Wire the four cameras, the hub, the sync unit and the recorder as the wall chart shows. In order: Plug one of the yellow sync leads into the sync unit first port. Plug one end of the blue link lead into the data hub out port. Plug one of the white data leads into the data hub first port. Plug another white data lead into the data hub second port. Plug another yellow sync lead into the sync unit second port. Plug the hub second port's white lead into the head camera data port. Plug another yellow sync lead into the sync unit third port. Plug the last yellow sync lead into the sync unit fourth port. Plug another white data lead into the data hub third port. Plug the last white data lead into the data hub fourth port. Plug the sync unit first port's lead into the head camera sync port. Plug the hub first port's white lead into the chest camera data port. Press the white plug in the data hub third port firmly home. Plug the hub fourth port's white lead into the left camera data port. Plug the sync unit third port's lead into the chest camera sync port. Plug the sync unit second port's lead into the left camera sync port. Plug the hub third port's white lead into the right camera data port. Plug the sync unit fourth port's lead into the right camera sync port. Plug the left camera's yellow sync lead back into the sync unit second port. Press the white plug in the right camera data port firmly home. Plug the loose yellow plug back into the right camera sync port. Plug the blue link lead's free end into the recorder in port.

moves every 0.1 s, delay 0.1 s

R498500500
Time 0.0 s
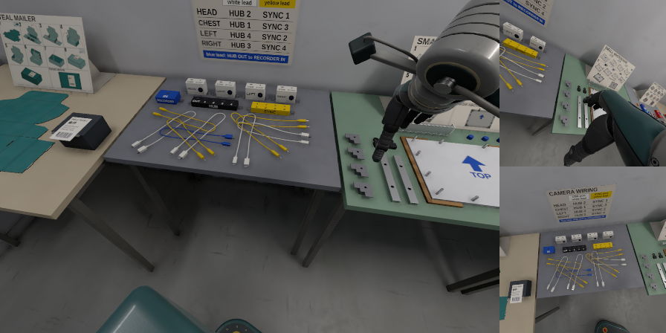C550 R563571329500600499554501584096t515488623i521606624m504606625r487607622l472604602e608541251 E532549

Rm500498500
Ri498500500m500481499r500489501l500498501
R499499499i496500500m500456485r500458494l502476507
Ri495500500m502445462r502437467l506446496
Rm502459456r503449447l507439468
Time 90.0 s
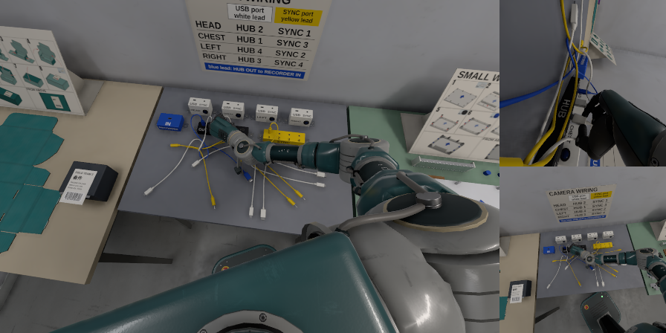C566 R474674375505548588402487513006t515533606i518562609m506545562r490543556l478542551e562610304 E482565

R498492501500500496500t500497501i500502499
R497489502500500495500t500498500
R498489501500500495500i500502499m500499503r500499502l500499501
Rt502501500m500499506r500497503l501497503
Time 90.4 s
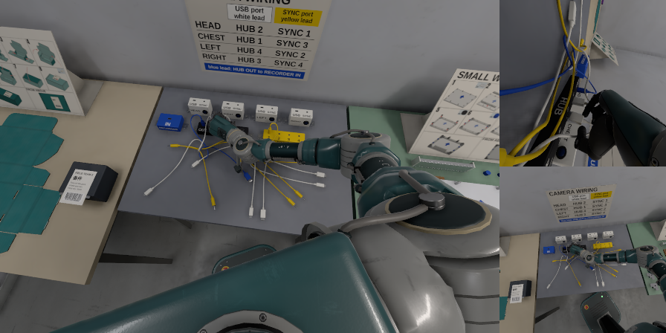C566 R474671376508548588401492513010t515530607i518564608m506545562r490543556l478542551e562607307 E482565

R499497499t502501500i500500499m500500507r500498506l500499504
Rm500500506r500499504l500499503
R499499499t501502500i500497500m500499507r500500507l501500506
Rt500504500i500495501m500499505l501499505
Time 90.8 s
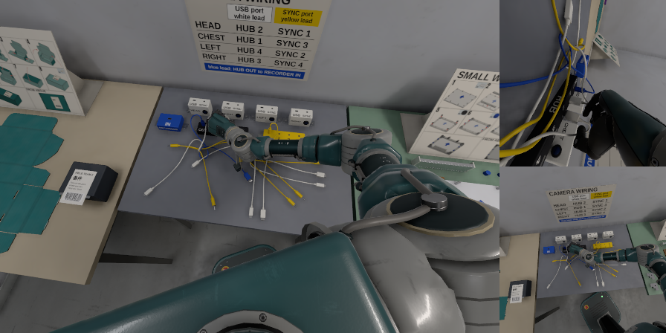C566 R474670376509547588401494513009t517530607i518564607m506544570r490540561l478540555e562607307 E482565

Rt500504500i500495500
Ri501495500
Ri501494500
Rt501502500
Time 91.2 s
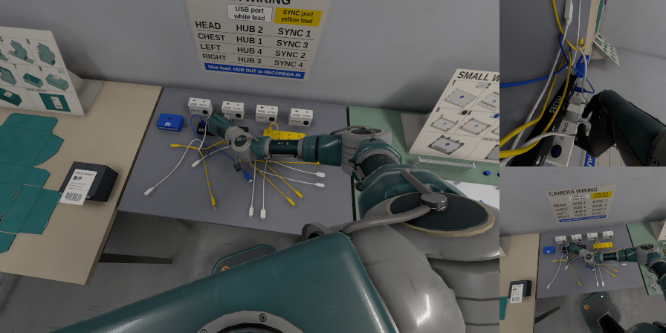C566 R474670376509547588401494513001t517535607i518559608m506543574r490540566l479539559e562607307 E482565

Rt500502500i500495500
Rt500503500i500495499
Ri500498499
Rt500501498i500497498
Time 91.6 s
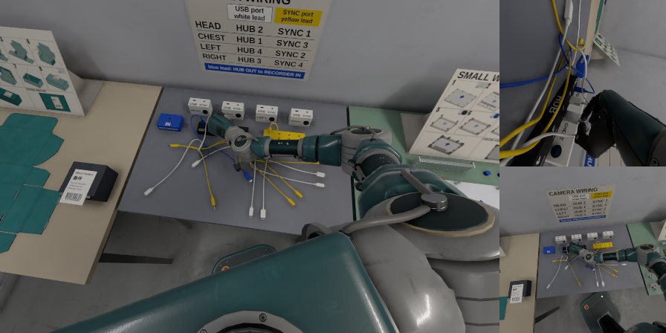C566 R474670376509547588401494513000t517536607i519554609m506543574r490540566l479539559e562607307 E482565

Rt501505496i502493496m500500498r500500498l500501498
Rt501509495i502490494m500500497r500500497l501500497
Rt501509495i502490494m500500497l501500497
Rm500500497r500500497l501500497
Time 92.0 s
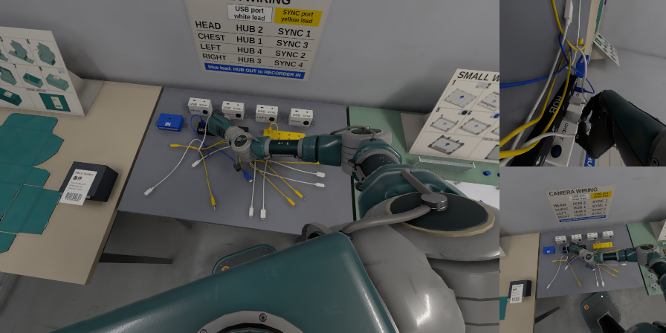C566 R474670376509547588401493513000t518537606i521552608m506543572r490540564l479539557e562607307 E482565

Rm500500497r500500497
Rt501509496m500500497l500500498
R500501499t501506498i501494497m500500497r500500497l500500498
R499503498t501503499i501496498m500500497l500500498
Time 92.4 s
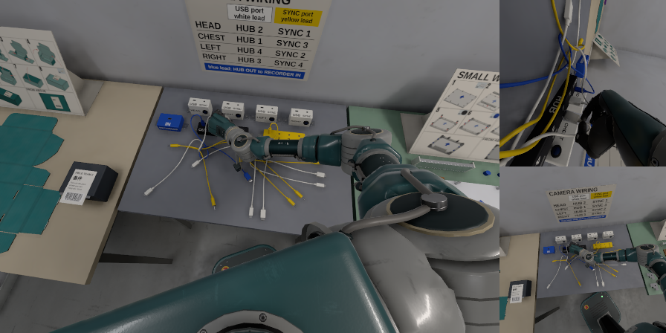C566 R474670376509547588401493513000t517537606i519552607m506543568r490540561l479539555e562607307 E482565

R499505498t501504498m500500497r500501497l500501498
R498507498t501506498i501494497m500500497
R498510497t501507497i501493496l500501499
R499511497t502508496i501492495m500501498r499501498l500501499
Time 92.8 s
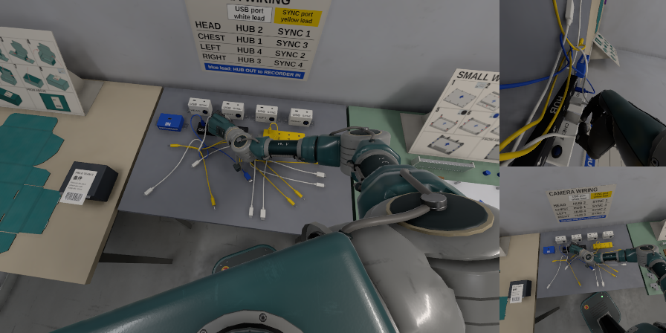C566 R473671376509547588401493513000t516537606i519552608m507543565r491541558l479540552e561608307 E482565

R500512496t503509496i502491495
R500511497t503510496m500501499r499501499l500501499
R501511497499500499500t503509496r500502499
hold
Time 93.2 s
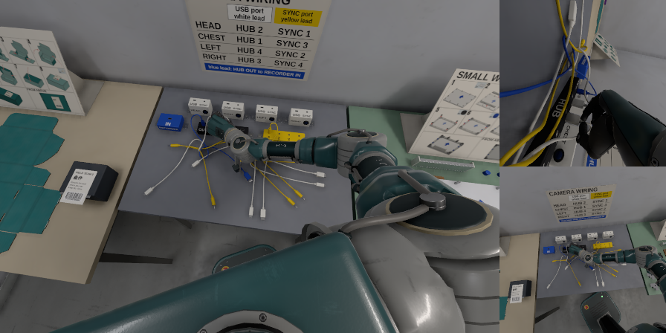C566 R473672377508547588401493513000t516538605i519552607m507545563r490542556l478541551e560609307 E482565

hold
hold
Rt503507497i502492496m500500501r500500501l500500501
R502509497t502502499i500500498m500498503r500499502l501499503
R502508496t502495502i499508500m500499509r500499505l501498507
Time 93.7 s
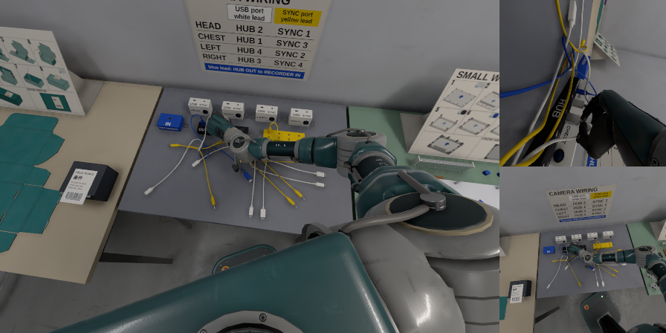C566 R473672377508547588401493513000t516538605i520552608m507545563r490543556l478542551e560609307 E482565

R502506495t501493501i497511500m500501508r500498505l500498505
R501501495t501492501i498510501m500500506l500499503
R500495495t502493502i498509502m500500504r500500502l500500502
R499488493m500500502r500500502
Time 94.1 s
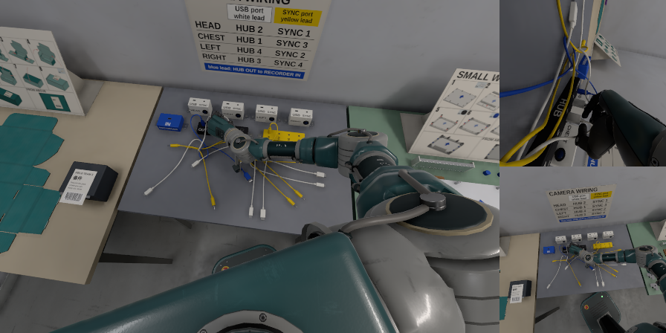C566 R473672375509548587401494513007t517531606i518563607m507544572r490541562l478539557e561608306 E482565

R498483491500500500500t500500501r500500502
R499483487498500500500t500501500i500498500r500500502l500500501
R499484486495501499500r500500502
R500487487491501499500t500501499
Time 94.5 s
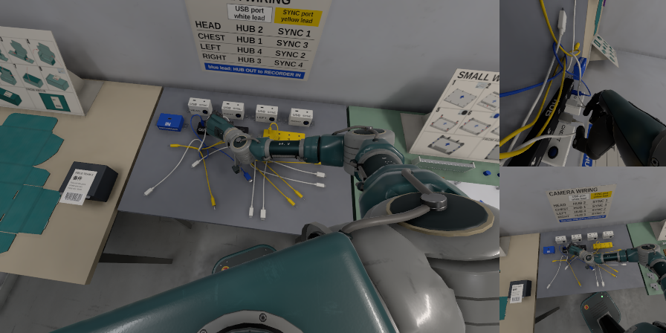C566 R473666371509550586401494513010t518530607i517565608m507544574r490541564l478540559e565605308 E482565

R501490488488501498500r500499501l501500501
R502495489484502498500i500499500r500499501e504479516
R502496491482503498500
R503497493481503498500
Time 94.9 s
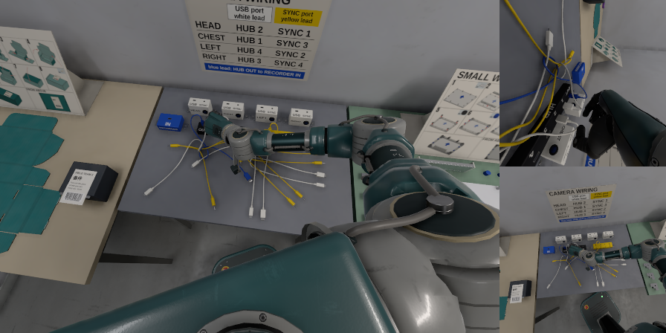C566 R474664367511562577401498516009t518530606i518564608m507544574r490541566l479539560e566600311 E482565

R503497492481503498500
R504497492481503498500
R504498492480504498500
R504497493480505498500
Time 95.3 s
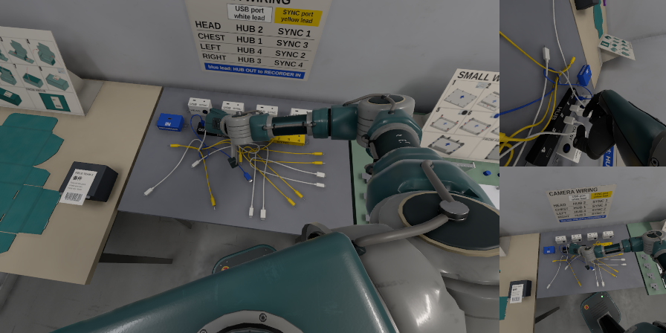C566 R476663363517580558402506520008t518530606i518564608m507544574r490540566l479539560e567591317 E482565

R503497492481505499500
R503497492481505499500
R504498492481505499500
R503497492481505499500
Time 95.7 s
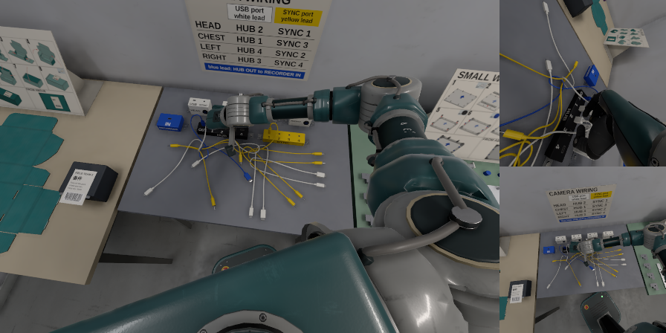C566 R478663360521592533404514524008t518530606i518564608m507544574r490540566l479539560e565584322 E482565

R504498492481506499500
R504498492481507500500
R504498492481507500500
R504499492481506500500
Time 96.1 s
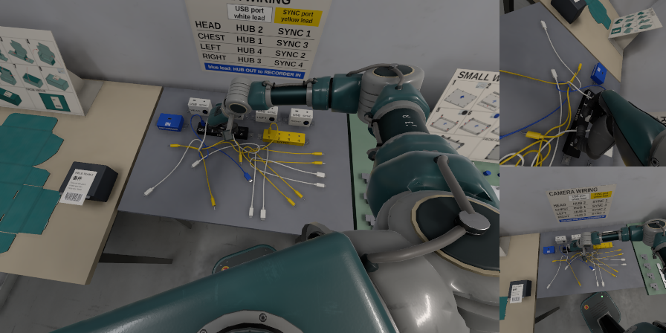C566 R480662355524597502406522528008t518530606i518564608m507544574r490540566l479539560e564581324 E482565

R505500493483505501500
R506502494485502504500
R508504494487500506500
R509507494489496508500
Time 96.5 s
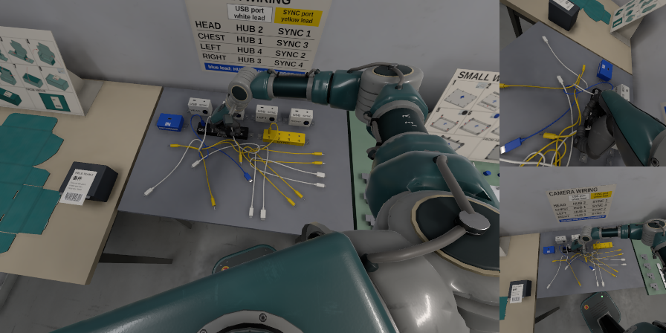C566 R482663352520596478407525526008t518530606i518564608m507544574r490540566l479539560e564582323 E482565

R510508495491493509500
R510510496491491510500
R510511496491491510500
R510512496491490510500
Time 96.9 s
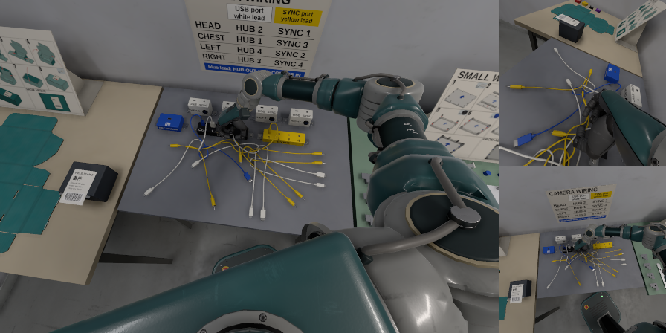C566 R486666350510594466402516514008t518530606i518564608m507544574r490540566l479539560e565588320 E482565

R510512496492490510500
R508513496493491509500
R506516495494493506500e483512499
R504516496495495504500e482509500
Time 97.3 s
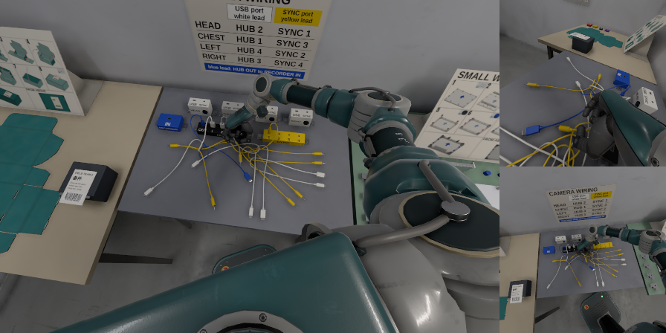C566 R489671348503590457400503500008t518530606i518564608m507544574r490540566l479539560e561594318 E482565

R502514497497496502500
R501511497
R501507497
R500503498
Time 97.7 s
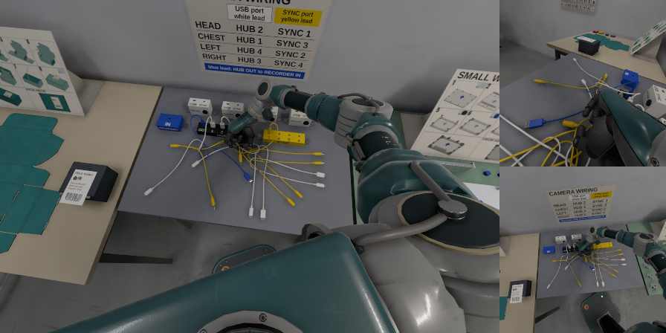C566 R491677347502588453400500496008t518530606i518564608m507544574r490540566l479539560e557597317 E482565

hold
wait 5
R500499499
hold
hold
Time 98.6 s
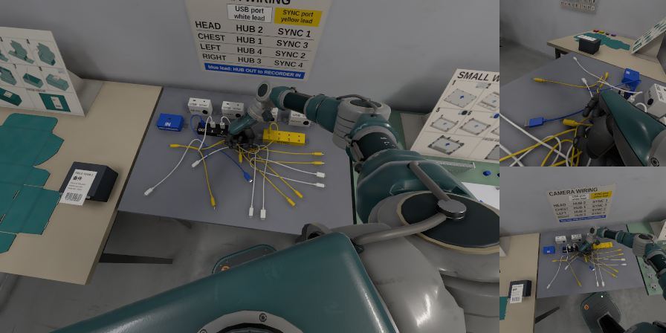C566 R491677347502588453400500496008t518530606i518564608m507544574r490540566l479539560e556597317 E482565

R500500497503500500500
R500501495507500501500
R499502491512499501500
R498503490515499501500
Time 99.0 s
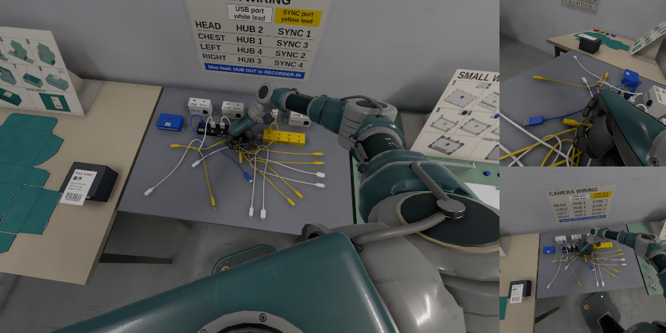C566 R491678347502591459400500496008t518530606i518564608m507544574r490540566l479539560e559596317 E482565

R498505489516499501500
R499507490514500501500
R499509492509500501500
R499511494
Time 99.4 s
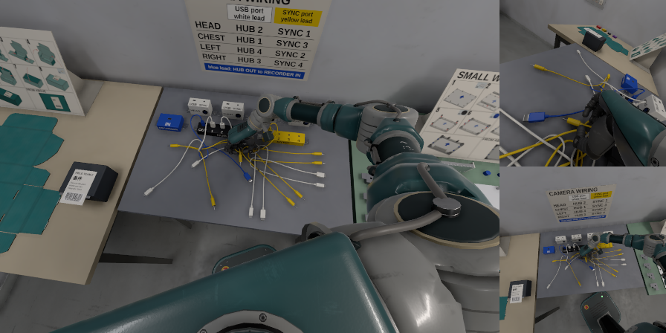C566 R490681344501598479400500495008t518530606i518564608m507544574r490540566l479539560e569596313 E482565

R499511496
R499508498
R499506499
R499504499
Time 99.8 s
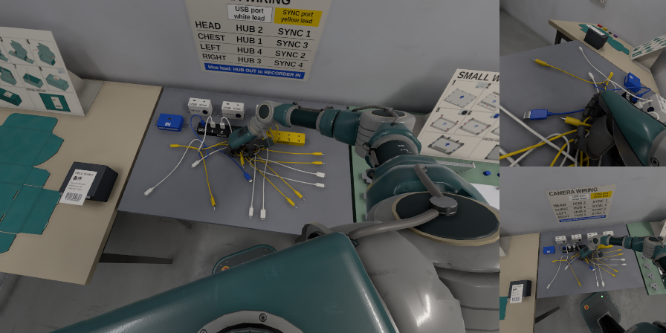C566 R490685343501598479400500494008t518530606i518564608m507544574r490540566l479539560e568598312 E482565

hold
hold
Rt500502500i501497500
Rt500504500i501495500
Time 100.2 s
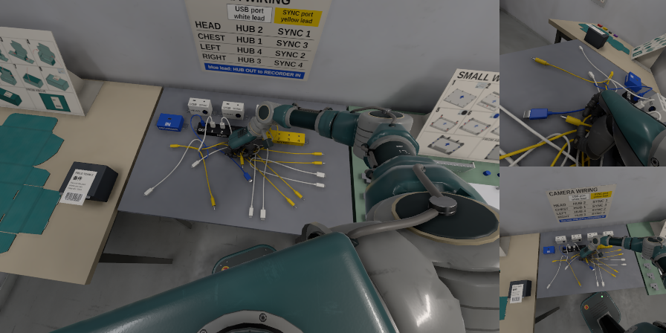C566 R490686343501598479400500494008t518531606i518563608m507544574r490540566l479539560e567598312 E482565

Ri501495500
Ri500495500
Rt499502500i500495500
Rt499502500i500495500
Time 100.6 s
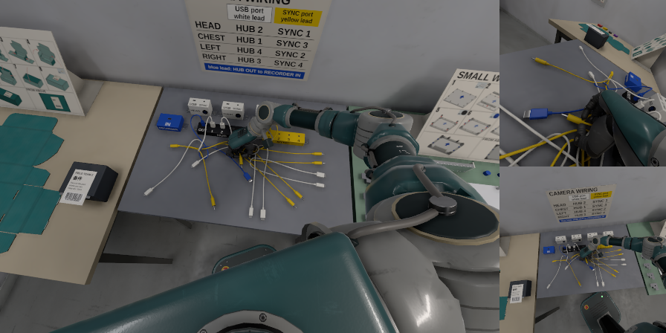C566 R490686343501598479400500494001t518534606i518557608m507544574r490540566l479539560e567598312 E482565

Rt500503500i501495500
Rt500499499i500499499
Rt501503498i501495497m500500499r500500499l500500499
Rt501507496i502492495m500500497r500500497l500500497
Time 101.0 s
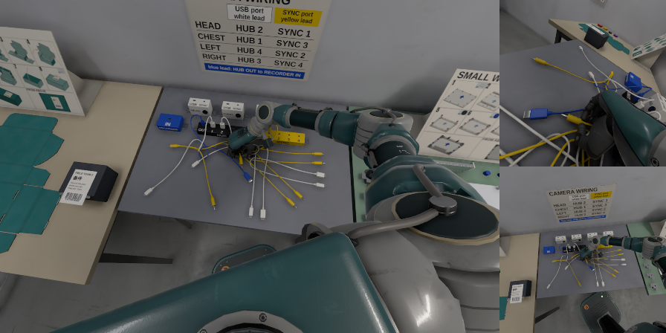C566 R490686343501598479400500494000t518534606i519555608m507544574r490540566l479539560e567598312 E482565

Rt501509496i502491495
Rm500500497r500500497
Rt500508496i500492495m500500497r500500497l501501498
Rt500505498i500494497m500500497l501501498
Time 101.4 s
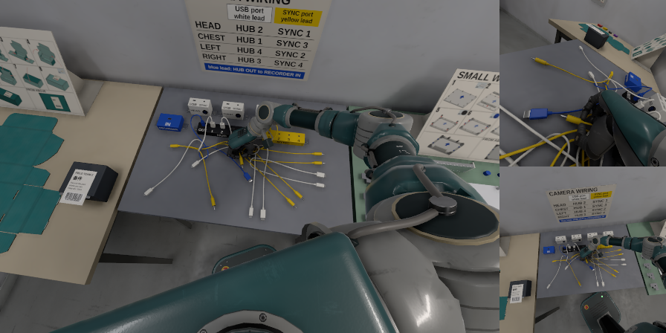C566 R490686343501598479400500494000t518534607i520555609m507544570r490540562l479540557e567598312 E482565

Rt500504498i500495497m500500497r500500497l500500498
Rm500500497l500500498
R500498499t501507497i502493496m500500497r500501498l500500498
R500496499t501509496i502491495m500500497r500501498l500501498
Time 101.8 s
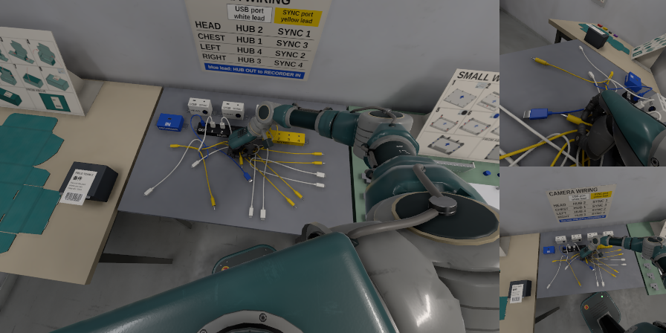C566 R490686343501598479400500494000t517534607i519554609m507544566r490540559l479540554e567598312 E482565

R500492500l500501498
R499487501m500501498r499501498e504492505
R499484502l500501499e504490506
R499483502
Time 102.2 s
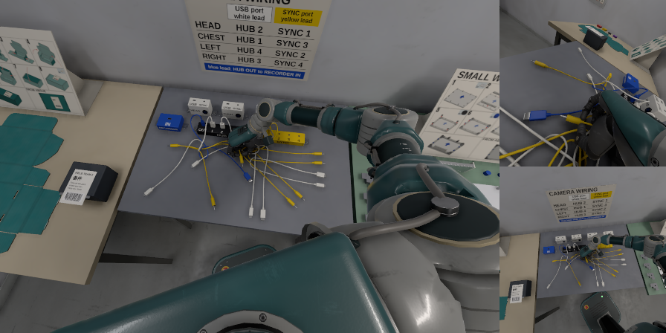C566 R490681344501598480400500494000t518534607i520554609m507545563r490542557l478541552e569595313 E482565

R499486501r500501499
R499490501
R499494500
hold
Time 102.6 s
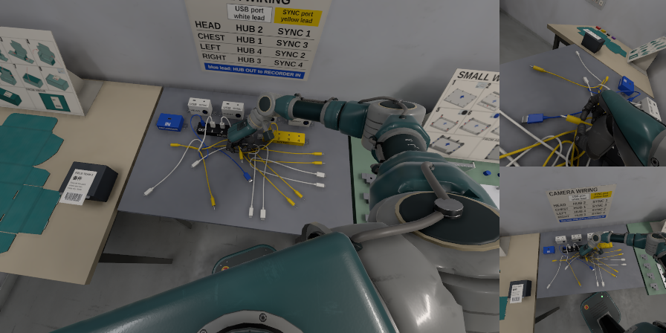C566 R490677345501598480400500494000t518534607i520554609m507545563r490542556l478542551e570593314 E482565

hold
hold
hold
R499500498
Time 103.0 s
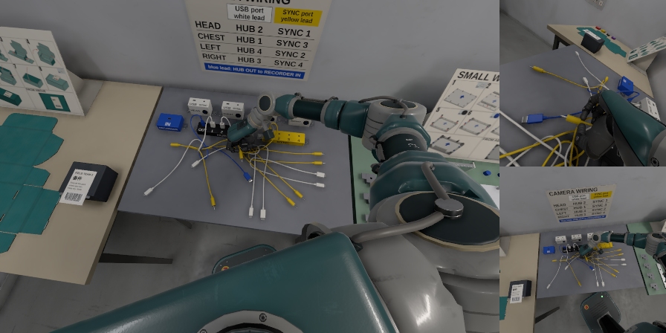C566 R490677345501598479400500494000t518534607i520554609m507545563r490542556l478542551e570593314 E482565

R497501496
R494502494499500500500
R489504489498500500500
R484505486497500500500
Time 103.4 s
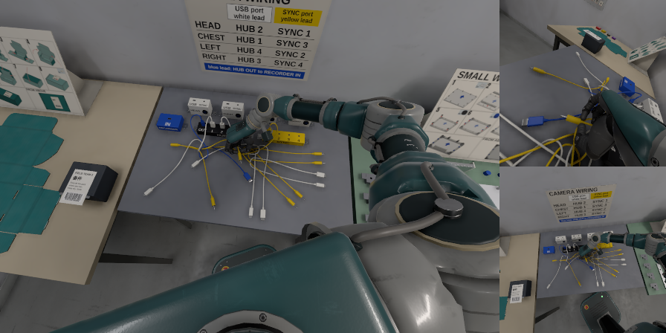C566 R488678343501598478400499494000t518534607i520554609m507545563r490542556l478542551e569594314 E482565

R481506483497500499500
R480507482497500499500
R480508482496500500500
R481508483496500500500
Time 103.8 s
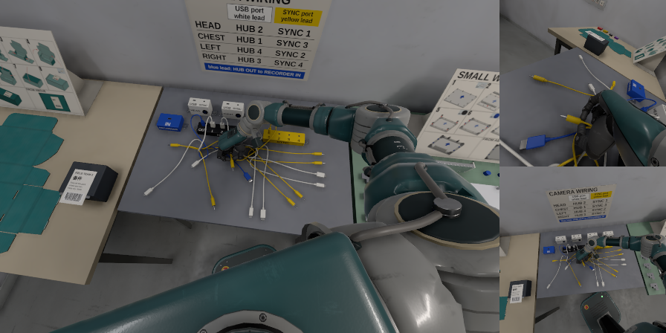C566 R480681336501596473400500494000t518534607i520554609m507545563r490542556l478542551e564598314 E482565

R486508487497500500500
R491509491
R496510495
R497509497e493503500
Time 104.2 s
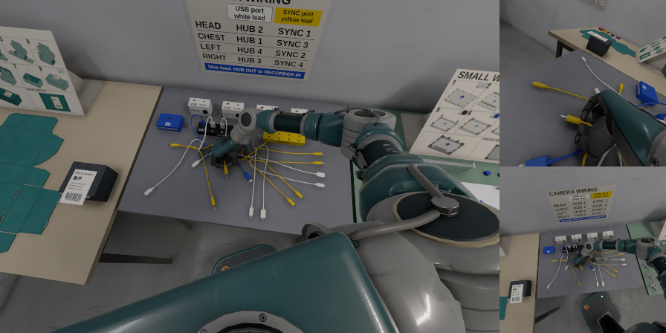C566 R476685332501595470400500494001t518534607i520554609m507545563r490542556l478542551e560601313 E482565

R499507499
R499504499
hold
hold
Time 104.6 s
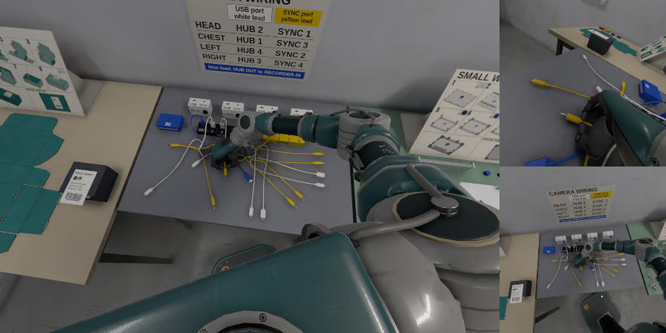C566 R476687332501595470400500494000t517536606i520552608m507545563r490542556l478542551e559601313 E482565

R500500499t501508496i501492495l500500499
Rt501509496
Ri501491495
Rr500501500
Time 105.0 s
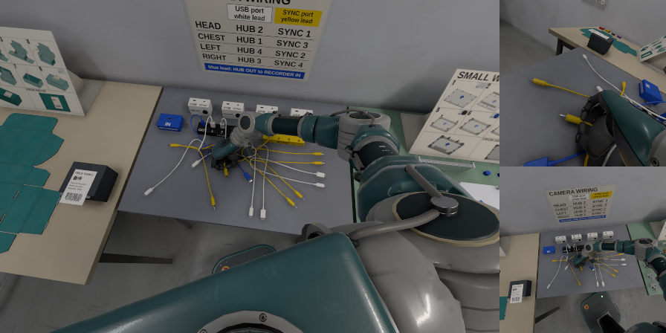C566 R476687332501596470400500494000t517537606i520552608m507545563r490542556l478542551e559601313 E482565

Rt501510495i501490494
Rt502508496i502492495
hold
R499499499t501507497i501494496m500500501r500500501l500499501
